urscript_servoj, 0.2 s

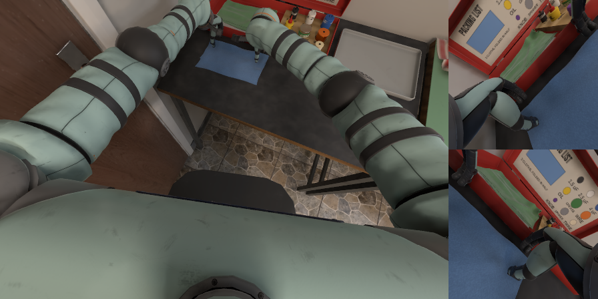R joints 72 9 -55 41 44 -76 90, 667 -41 22, 2 0 -100, 96 -28 2, 41, tips 13 13 104, 17 66 105, 3 66 105. L joints 76 9 -8 10 41 -46 -1, 721 133 22, 2 0 -100, -96 28 -2, 40, tips 13 -13 105, 18 -65 105, 3 -66 105. Torso joints 252. Base. Head 8 66. Camera 111 9 548, 29 6 -96, 14 -99 -2
servoj([1.2528, 0.1540, -0.9598, 0.7194, 0.7703, -1.3282, 1.5740]) # right
rq_move(126) # right
set_thumb([0.013, 0.013, 0.104]) # right
set_index([0.017, 0.066, 0.105]) # right
set_middle([0.003, 0.066, 0.105]) # right
servoj([1.3288, 0.1520, -0.1386, 0.1773, 0.7206, -0.7971, -0.0092]) # left
rq_move(127) # left
set_thumb([0.013, -0.013, 0.105]) # left
set_index([0.018, -0.065, 0.105]) # left
set_middle([0.003, -0.066, 0.105]) # left
set_torso([0.252])
set_base([0.000, 0.000, 0.0000])
set_head([0.1398, 1.1517])

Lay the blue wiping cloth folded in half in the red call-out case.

servoj([1.2661, 0.1420, -0.9548, 0.6771, 0.7815, -1.3075, 1.5456]) # right
servoj([1.3303, 0.1525, -0.1431, 0.1735, 0.7231, -0.7983, -0.0071]) # left
rq_move(128) # left
set_thumb([0.013, -0.013, 0.104]) # left
set_index([0.017, -0.066, 0.105]) # left
set_base([0.000, 0.000, 0.0001])
